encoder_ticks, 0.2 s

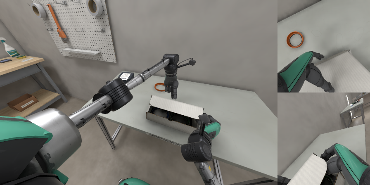R joints 0 17 -36 127 -52 -77 135, 475 -132 971, 89 25 -39, 27 -96 1, 0, tips 17 39 123, 24 52 125, 6 51 125, -10 43 56, -22 42 51. L joints 76 2 -49 43 60 -97 42, 568 -2 974, -63 -27 -73, -76 0 65, 96, tips 15 12 123, 24 -105 125, 6 -106 125, -10 -40 66, -21 -39 59. Torso joints 292. Base. Camera 114 33 1357, 70 30 -64, 38 -93 -3
2052,2240,1638,3498,1461,1171,3582,0,17,39,123,24,52,125,6,51,125,-10,43,56,-22,42,51,2912,2070,1489,2541,2725,948,2523,96,15,12,123,24,-105,125,6,-106,125,-10,-40,66,-21,-39,59,292,0,0,2048

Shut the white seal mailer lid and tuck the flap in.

2054,2240,1638,3494,1479,1175,3571,0,22,79,99,18,31,113,4,33,113,-10,43,56,-21,42,51,2913,2061,1484,2521,2724,950,2509,96,15,12,123,24,-105,125,6,-106,125,-10,-40,66,-21,-39,59,292,0,0,2048
